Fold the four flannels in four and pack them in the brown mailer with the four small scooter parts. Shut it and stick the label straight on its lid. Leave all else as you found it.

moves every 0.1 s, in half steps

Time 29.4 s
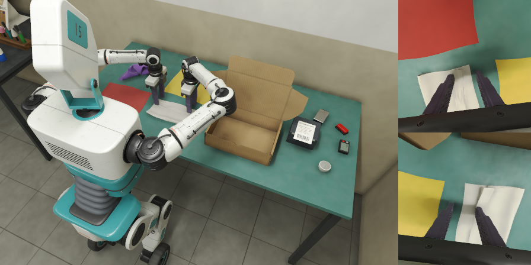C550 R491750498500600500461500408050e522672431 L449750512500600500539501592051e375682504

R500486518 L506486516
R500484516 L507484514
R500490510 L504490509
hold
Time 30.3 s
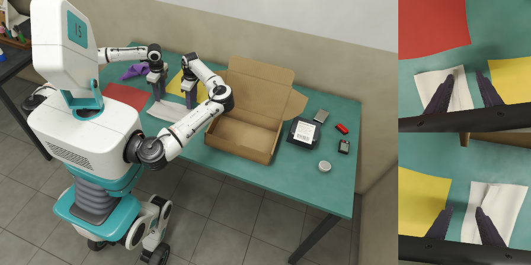C550 R491747501501600501461501408050e521671432 L450748515500600500539500592051e376682503

R502494474511500496500e524482467 L499516498
R502496476512500495500 L500512500
R502498476512500495500 L501508502
R502498476511500496500 L503502505
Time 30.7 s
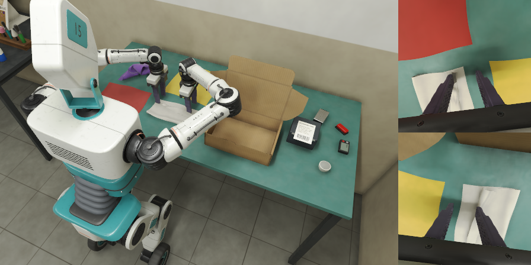C550 R491746495505599510461511409050e526668424 L450751515500600500539500592051e376683503

R502500476509500496500 L504502509
R499502477509500496500 L507502514
R499504477509500496500 L510500519
R501506478509500496500 L511498523
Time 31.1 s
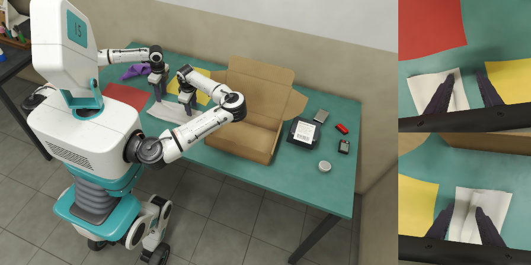C550 R491747490508598518461520410050e530667418 L452751518500600500539500592051e378683503

R501508478509500496500 L512500528
R501508480507500496500 L512500528
R499506487505500497500 L508500518
hold
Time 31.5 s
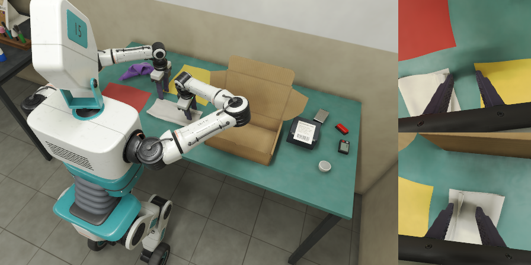C550 R491748486511597524462526411050e532668414 L454751523500600499539501592051e382683501

R498500500
hold
hold
hold
R505502512 L500492502
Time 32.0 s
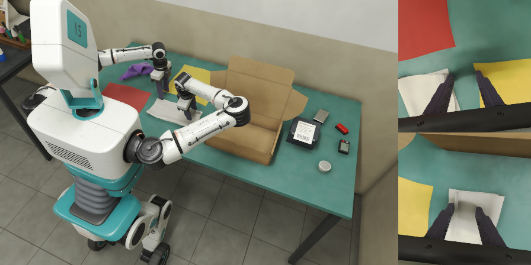C550 R491748486511597524462526411050e532668414 L454751523500600500539500592051e382683501

R509504521 L501482502
R510506525 L503478505
R510504525 L501480504500500500497
R510502525 L499480506
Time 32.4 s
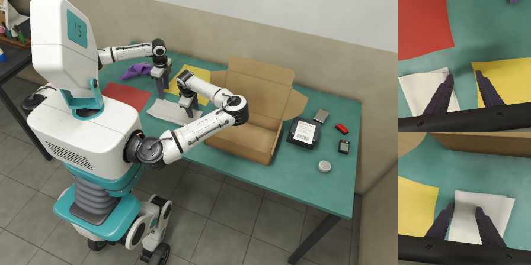C550 R493749491510597524462526411050e531669416 L454747524500600500539500592051e383681501

R511500523 L494478507500500500495e494482501
R511500523 L487478509
R509502523 L480478514
R507502522 L473478516
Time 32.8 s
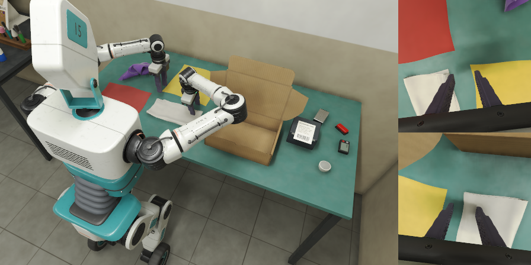C550 R495749496510597524462526411050e530669419 L452742526500600500539500592046e381678502

R509500523 L469476517500500500497
R509500523 L463476518
R507500520 L458478523
R507500520 L453478526
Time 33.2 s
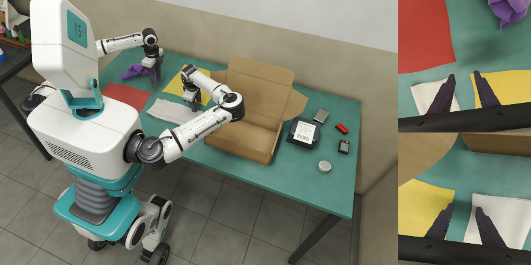C550 R497749501510597523462526411050e528670422 L444737530500600500539500592043e373676504

R507500520 L453478524
L472486514
R501500504 L491496504500500500497
hold
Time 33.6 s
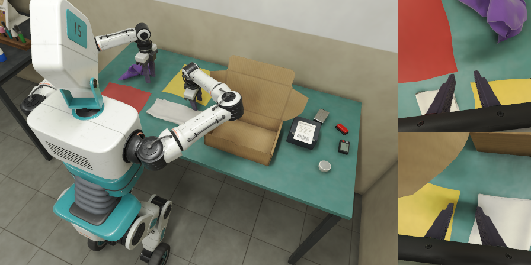C550 R498749504510597524462526411050e527670423 L437734534500600500539500592043e368675505

hold
hold
hold
hold
hold
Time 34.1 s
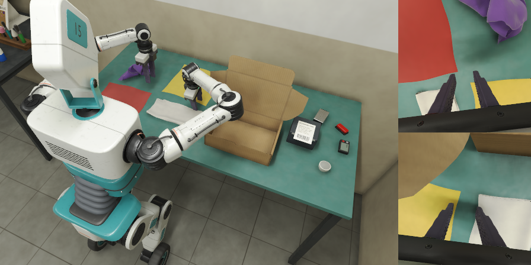C550 R498749504510597524462526411050e527670423 L437734534500600500539500592040e368675505

R495488497496488499500
R487478493492476498500
R485476492490472498500e493482504
R486480490490472498500
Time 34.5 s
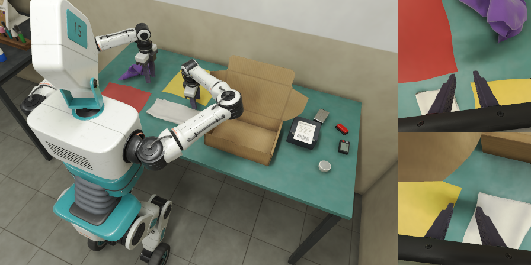C550 R496746503508597521475522406050e526668424 L437734534500600500539500592040e368675505

R486484490490472498500
R484490490490472498500
R483496492492470498500
R483498492494468499500
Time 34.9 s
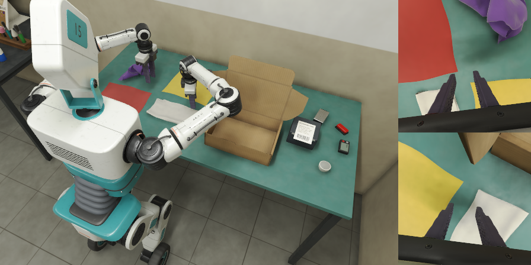C550 R493743501506599516497516401050e525667425 L437734534500600500539500592040e368675505

R481498491494468499500
R481498491494468499500
R481500491496468499500
R481500491496468499500
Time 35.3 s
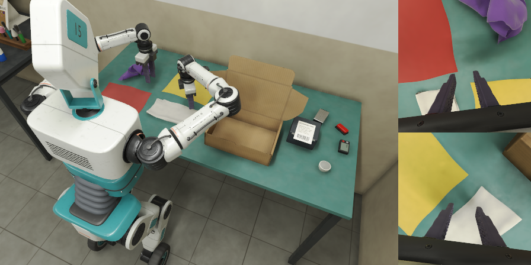C550 R489743499504599513522512403050e525667426 L437734534500600500539500592040e368675505

R480500491494468499500
R479500493494468499500
R479500493496468499500
R480498491496468499500
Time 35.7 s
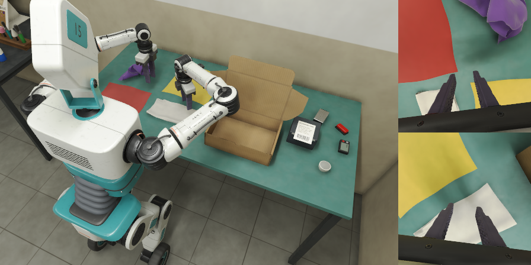C550 R484743497502599511545509411050e524668427 L437734534500600500539500592040e368675505

R478498491494468499500
R478500491494468501500e491496510
R477500492494468501500
R477500492496468499500
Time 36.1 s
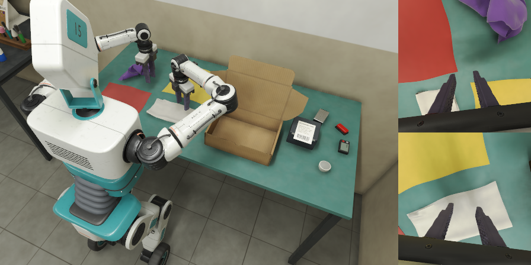C550 R480743495500600506565505424050e522667429 L437734534500600500539500592040e368675505

R476500490496468499500
R478500491496468499500
R476500490494466499500
R473500492494466499500
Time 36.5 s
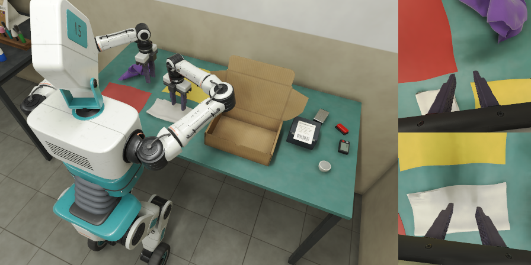C550 R474743493500600503582502443050e520668432 L437734534500600500539500592040e368675505

R475500492496468499500
R478500491496470499500
R485500494496482499500
hold
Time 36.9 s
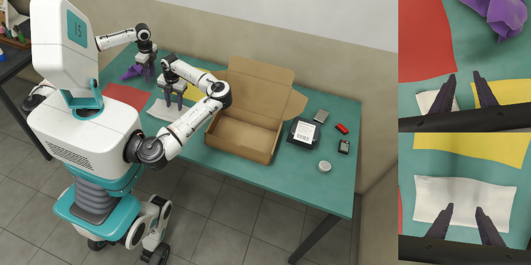C550 R470743491500600500592500461050e518668434 L437734534500600500539500592040e368675505

hold
hold
R502510499
R502522499
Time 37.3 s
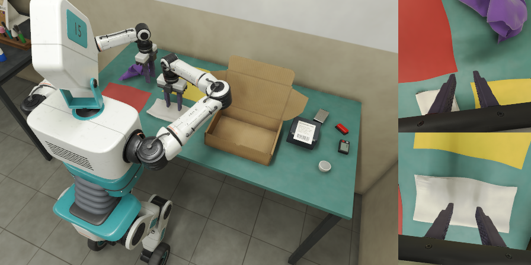C550 R470743491500600500592500461050e518668434 L437734534500600500539500592040e368675505

R502524500
R502522500
R500520500
R500516498
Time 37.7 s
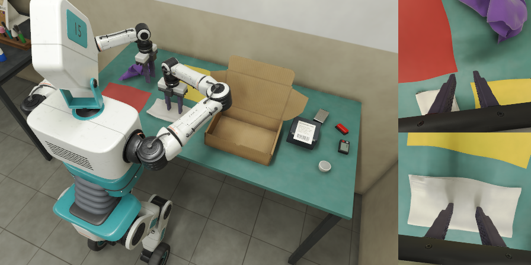C550 R470748491500600500592500461050e518671435 L437734534500600500539500592040e368675505

R500514500
R500512500
R500510500
R500510500
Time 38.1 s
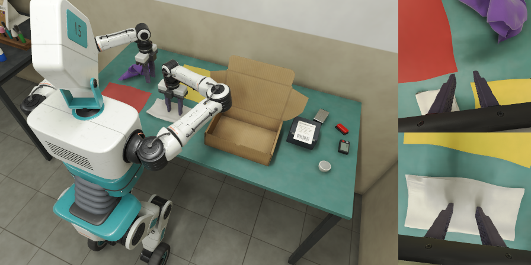C550 R470751491500600500592500461050e518672435 L437734534500600500539500592040e368675505

R500510500
R500508500
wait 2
R500502500500500500490
R500502500500500500490
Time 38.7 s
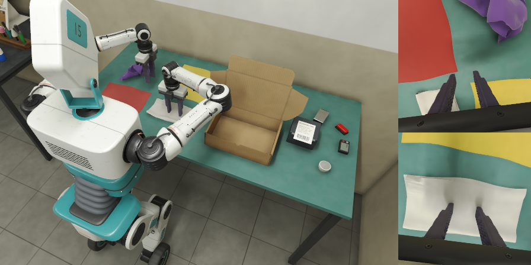C550 R470752491500600500592500461050e518673435 L437734534500600500539500592040e368675505

R500502500500500500490
hold
R502502500500500500503
hold
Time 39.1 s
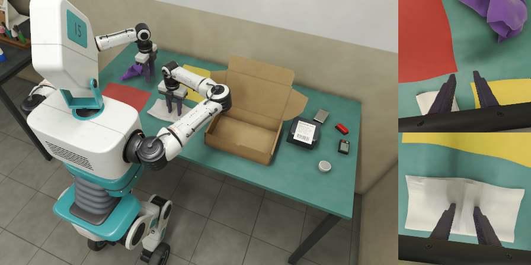C550 R470752491500600500592500461040e518673435 L437734534500600500539500592040e368675505

R500502500500500500496
hold
hold
hold
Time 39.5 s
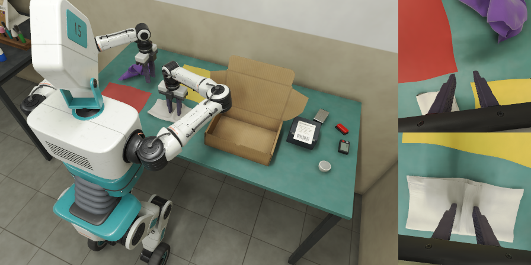C550 R470752491500600500592500461037e518673435 L437734534500600500539500592040e368675505

hold
hold
R500502498500500500492
hold
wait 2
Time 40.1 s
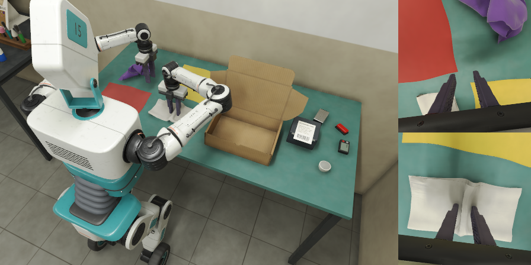C550 R470752491500600500592500461029e518673435 L437734534500600500539500592040e368675505

R502502500500500500495
hold
R500502500
Re498494501
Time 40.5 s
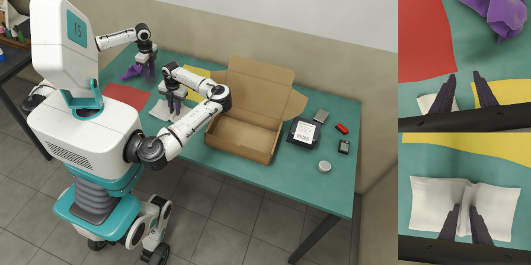C550 R470752491500600500592500461024e518673435 L437734534500600500539500592040e368675505

R500502500498500500493
hold
R500502500500500500500
hold
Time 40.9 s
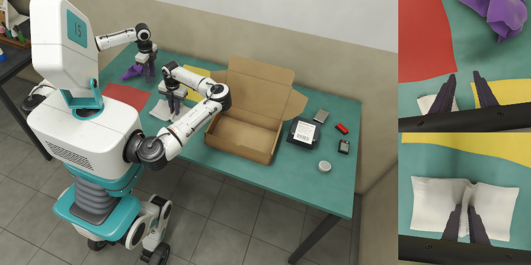C550 R470752491500600500592500461017e518672435 L437734534500600500539500592040e368675505

R500502500500500500493
hold
hold
hold
R500502500500500500495
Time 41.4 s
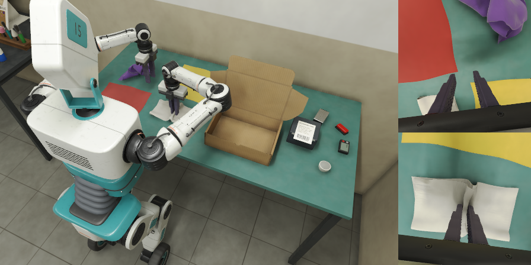C550 R470752491500600500592500461010e518672435 L437734534500600500539500592040e368675505

hold
hold
hold
R500502500500500500495
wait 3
R500494500
R500486500
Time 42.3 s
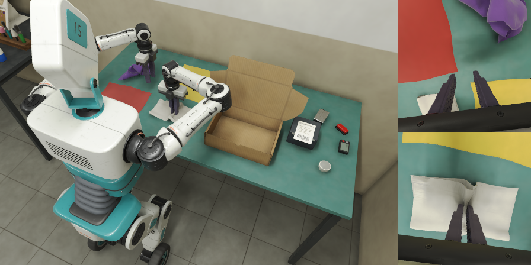C550 R470751491500600500592500461009e518672435 L437734534500600500539500592040e368675505

R500480500
R500476500
R502474500
R500474500
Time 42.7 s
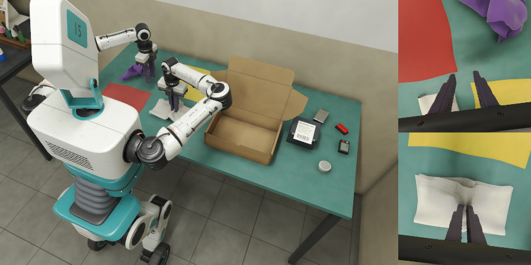C550 R470746491500600500592500461009e518670434 L437734534500600500539500592040e368675505

R500472500
R500466498
R499462498
R497460495
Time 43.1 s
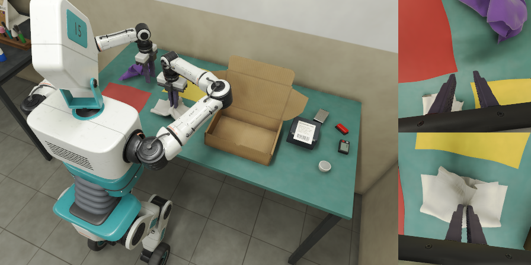C550 R470739491500600500592500461009e518667433 L437734534500600500539500592040e368675505

R499458496
R499456496
R499456496
R498458493
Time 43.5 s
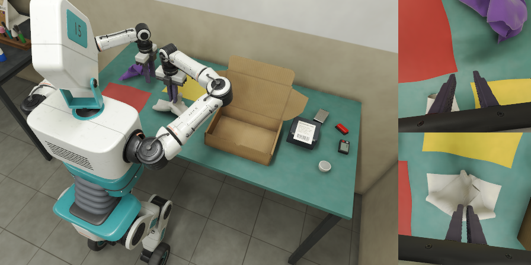C550 R469729490500600500592500461009e518662432 L437734534500600500539500592040e368675505

R498464493e498478493
R498468493e498478493
R498472493
R498476491
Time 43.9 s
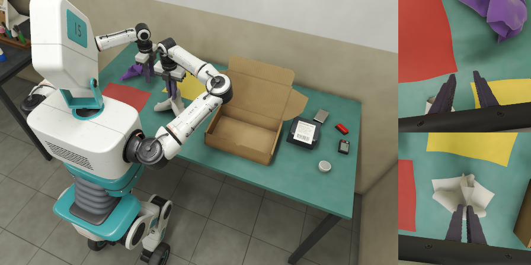C550 R469722488500600500592500461009e517658431 L437734534500600500539500592040e368675505

R500480490
R502480490
R502482490
R500486490
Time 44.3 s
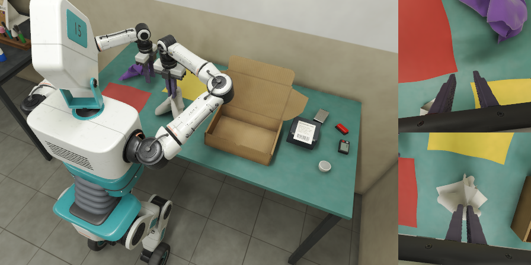C550 R469718486500600500592500461009e518656429 L437734534500600500539500592040e368675505

hold
R500498498
hold
hold
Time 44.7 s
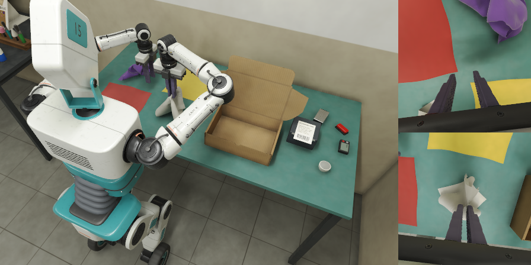C550 R469718485500600500592500461009e518656429 L437734534500600500539500592040e368675505

hold
hold
hold
hold
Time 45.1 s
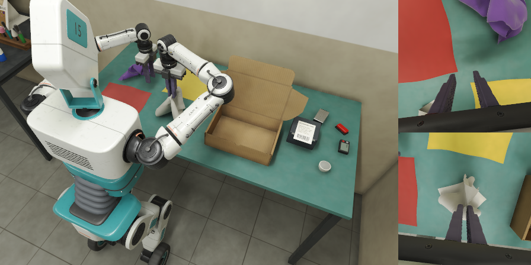C550 R469718485500600500592500461009e518656429 L437734534500600500539500592040e368675505

hold
hold
hold
hold
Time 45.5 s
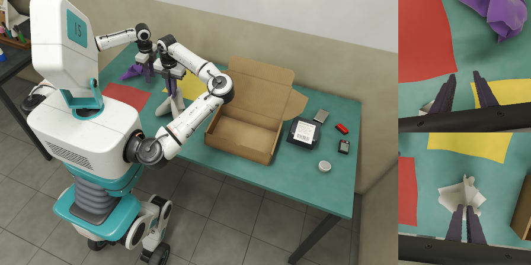C550 R469718485500600500592500461009e518656429 L437734534500600500539500592040e368675505

hold
hold
R492502482
R486504466
R483506461
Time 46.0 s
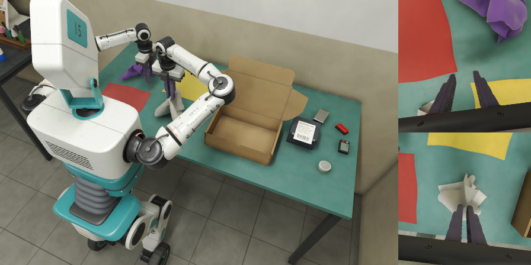C550 R468718482501600500592500461009e519656427 L437734534500600500539500592040e368675505

R485510461
R484512463
R484514463
R486516466e507498489
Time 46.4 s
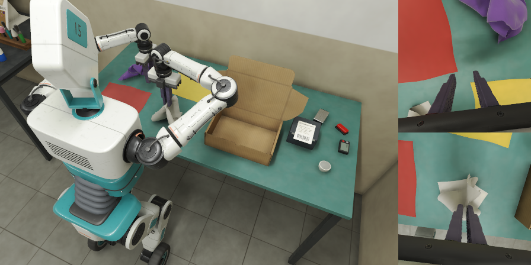C550 R464721473500600500592500461009e522656425 L437734534500600500539500592040e368675505

R486518466
R485518468
R487520468
R487522470
